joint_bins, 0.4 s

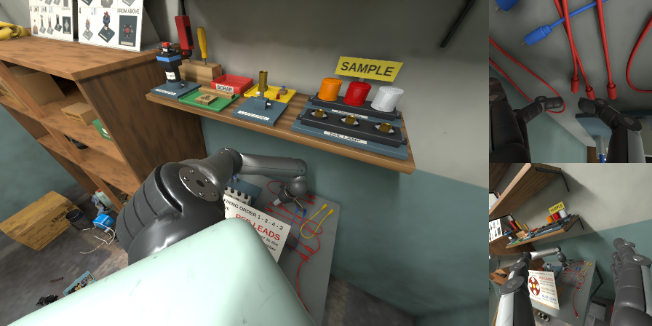R joints -16 51 52 142 -54 29 -166, 408 -222 576, 51 86 -7, 80 -50 -34, 126, tips 0 -75 145, 23 74 147, 0 74 147, -23 74 147. L joints 40 48 -57 76 -74 -50 111, 519 450 46, 9 37 -92, -99 -8 -13, 20, tips 0 20 129, 23 -102 130, 0 -18 130, -23 -101 131. Torso joints 941. Base. Head 61 43. Camera 94 72 813, 35 64 -68, 88 -48 0

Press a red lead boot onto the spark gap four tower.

128 128 128 128 128 128 128 255 128 128 128 128 128 128 128 128 128 128 128 128 132 116 126 104 122 123 132 41 128 128 128 128 128 128 128 128 128 128 128 128 128 128 128 128 128 128
